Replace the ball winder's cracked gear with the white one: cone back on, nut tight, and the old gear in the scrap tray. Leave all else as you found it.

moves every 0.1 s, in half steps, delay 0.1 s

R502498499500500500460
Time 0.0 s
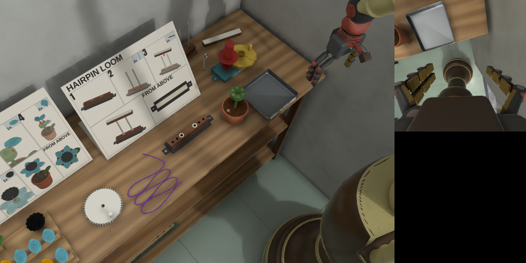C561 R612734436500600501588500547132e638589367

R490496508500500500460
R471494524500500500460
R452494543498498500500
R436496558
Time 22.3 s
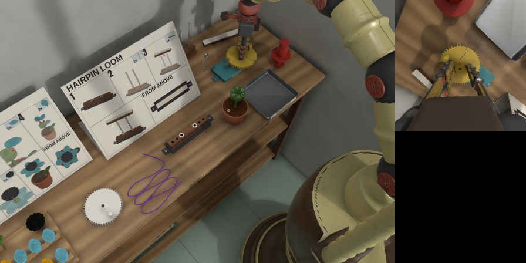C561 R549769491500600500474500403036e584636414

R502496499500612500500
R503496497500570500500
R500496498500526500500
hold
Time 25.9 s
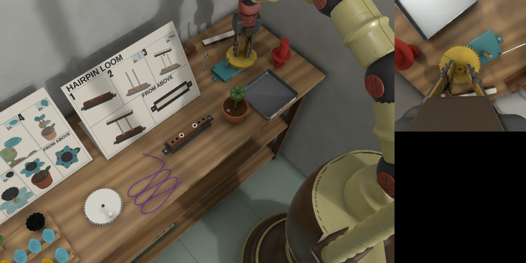C561 R549769491500600500402500480033e584635414

R502498500
hold
hold
hold
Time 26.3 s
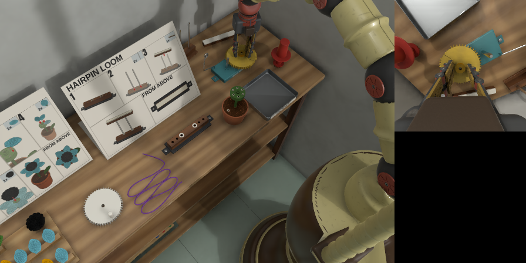C561 R549769491500600500402500479036e584635414

R502496499500550500500
R502496499500600500500
R502496499500620500500
R500496498502620500500
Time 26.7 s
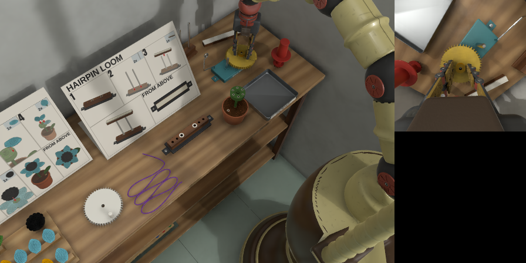C561 R549769491500600500407500537036e584635414

R500496498502620499500
R502496499500620498500
R502496499500622500500
R502498499500622500500
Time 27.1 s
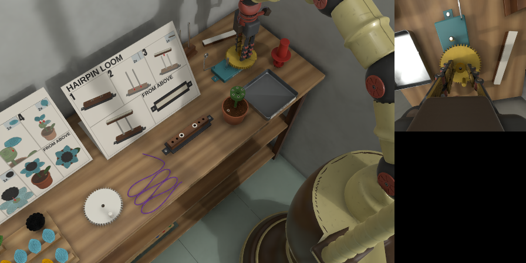C561 R549769491500600500460500592036e584635414

R502496499500620500500
R502496499500620498500
R502496499500620498500
R502498499500620500500
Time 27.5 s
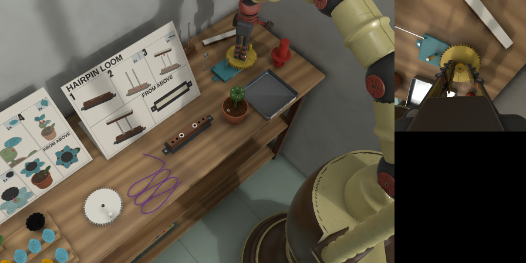C561 R549769491500600500556499583036e584635414

R502496499500622500500
R502496499500622500500
R500496498500620498500
R500496498500620498500
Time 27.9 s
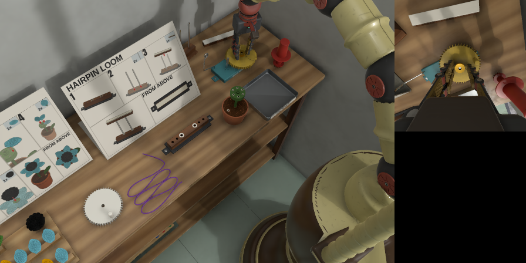C561 R549769491500600500600500507036e584636414

R500496498502620499500
R502496499502620500500
R502496499500620500500
R502496499500622500500
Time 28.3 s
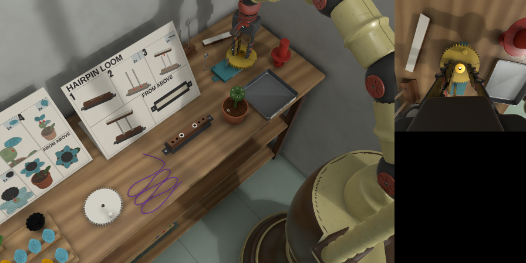C561 R549769491500600500576500435036e584635414

R502498499500622500500
R502496499500620498500
R500496498500620498500
R500496498502620499482
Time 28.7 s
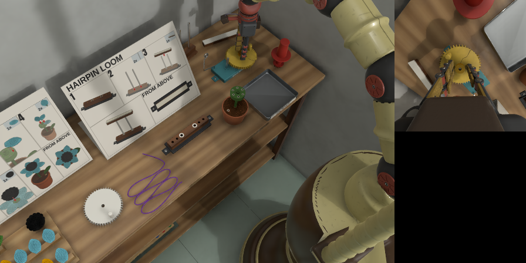C561 R549769491500600499485499401036e584636414

R500498498502620500500
R500496498502612500500
R500496498500572500500
hold
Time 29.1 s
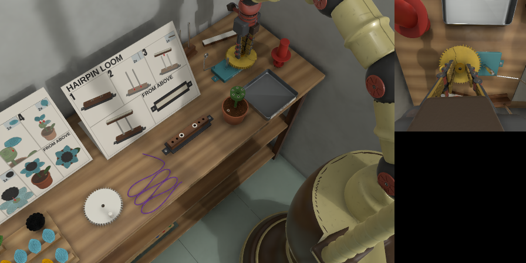C561 R549769491500600500422500438026e584636414

R501496496500504500500
hold
hold
R501496496500490500490
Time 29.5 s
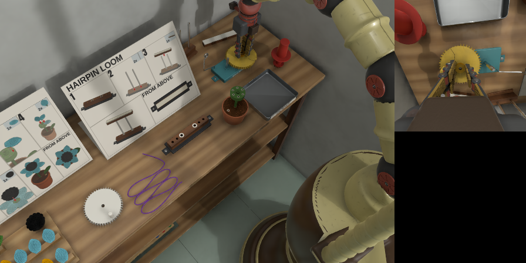C561 R549769491500600500421500439025e584635414

R501496496500450500500
R501496496500404500500
R503496497500382502500
R503496497500378502500
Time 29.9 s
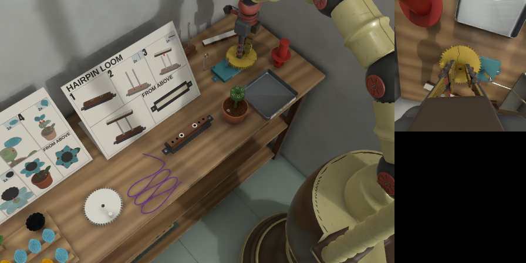C561 R549769491500600500456500410025e584635414

R503496497500378500500
R503496497498378500500
R503496497498376501500
R505496497498376501500
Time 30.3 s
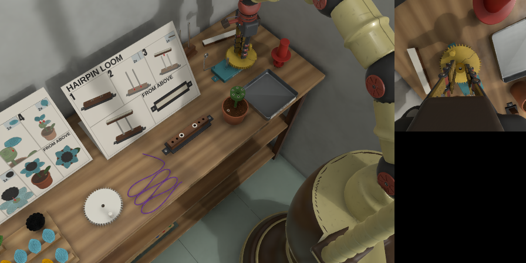C561 R549769491500600500543500410025e584635413

R505496497498378500500
R505496497498378500500
R505496497498378501500
R505496497498380501500
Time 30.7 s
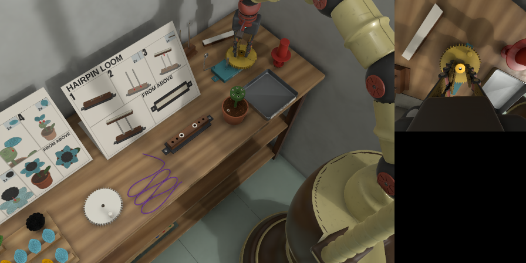C561 R549769491500600501599500489025e584635413

R504496499498380500500
R504496499498378500500
R504496499498378500500
R504496499500378500500
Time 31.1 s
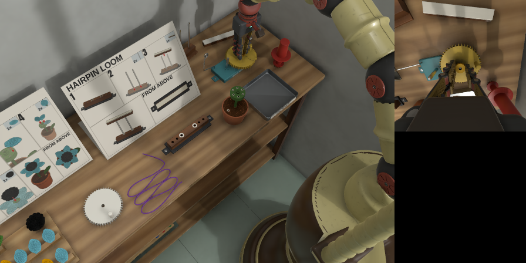C561 R549769491500600500571500571025e584635413

R504496499500378502500
R502496500498380500500
R502496500498380500500
R502496500500378502500
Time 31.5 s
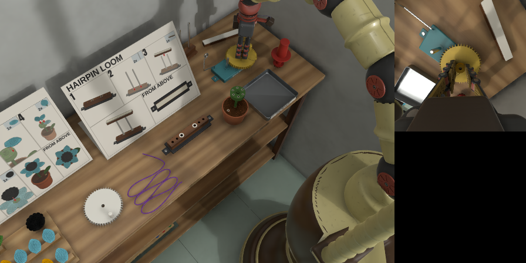C561 R549769491500600500500500600025e584635413

R502496500500378502500
R502496500500380500500
R500496498500380500500
R500496498500380502511
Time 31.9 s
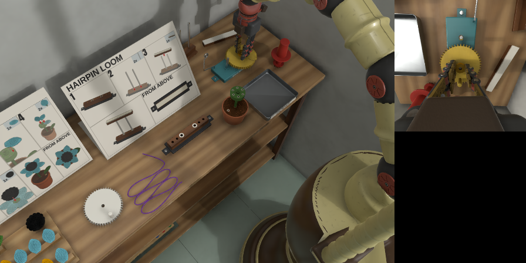C561 R549769491500600500422500563025e584636414

R502496499500378502500
R502496499500386502500
R502496499500428500500
hold
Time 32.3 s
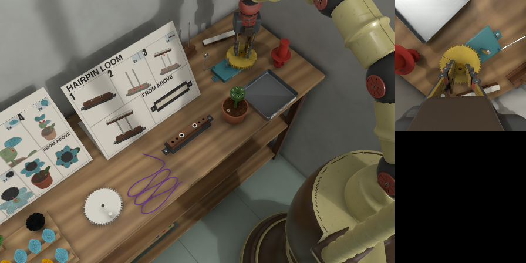C561 R549769491500600500401500484029e584636414

hold
hold
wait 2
R502498499500550500500
R502496499500600500500
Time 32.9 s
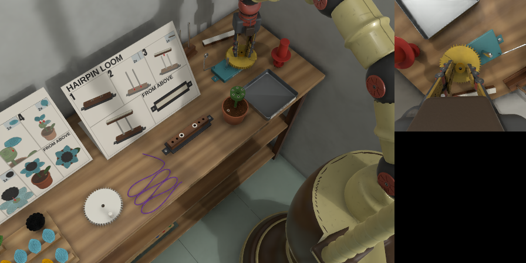C561 R549769491500600500402500480036e584635414

R502496499500618500500
R500496498500620500500
R500498498500620498500
R502496499500620498500
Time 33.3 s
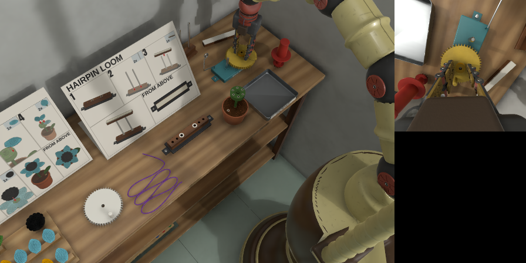C561 R549769491499600500417500556036e584635414

R502496499500622498500
R502496499502622499500
R502496499502620499500
R502496499500620500500
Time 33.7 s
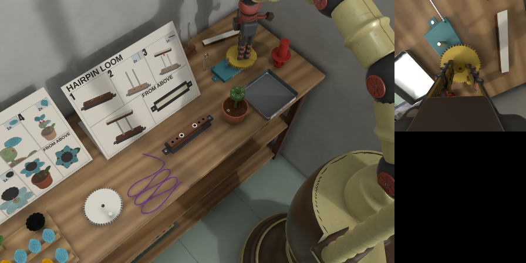C561 R549769491500600500493500600036e584635413

R502496499500620500500
R502498499500620500500
R502498499500620500500
R502496499500622498500
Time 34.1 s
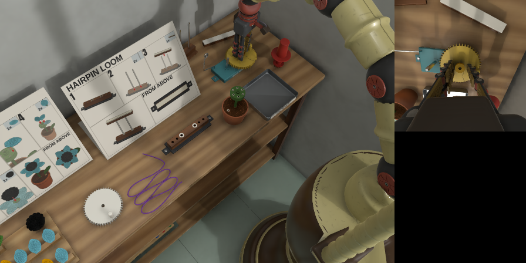C561 R549769491500600500573500568036e584635413

R500496498500622498500
R500496498500620500500
R503496497500620500500
R503496497500620498500
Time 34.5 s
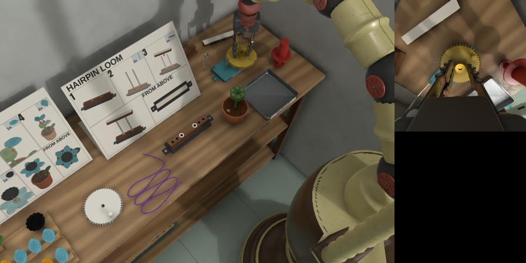C561 R549769491500600500597500474036e584636414

R502496499500620498500
R500496498502620500500
R502496499502622500500
R503496497500622498500
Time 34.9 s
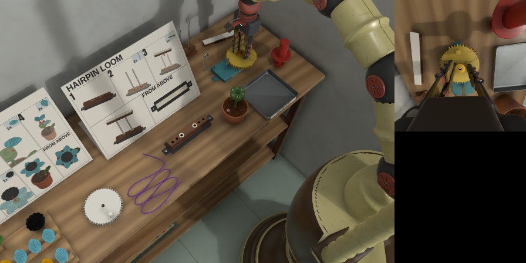C561 R549769491500600500540500409036e584635413

R500496498500620498500
R500498500500620500482
R500498498502620500500
R500496498500612498500
